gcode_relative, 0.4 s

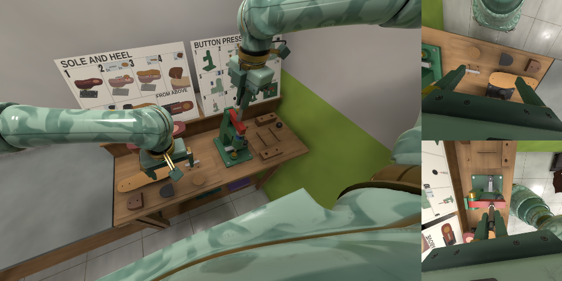R 417 -239 318, 1 -1 -100, -97 -23 -1, 14. L 348 21 181, 0 0 -100, 0 100 0, 110. Base. Camera 128 -26 602, 55 -21 -81, -35 -94 0

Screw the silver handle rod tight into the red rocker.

T1 G91 G1 X1.0 Y-0.7 Z-0.2 A0.2 B-0.1 C-51.4 S7.4
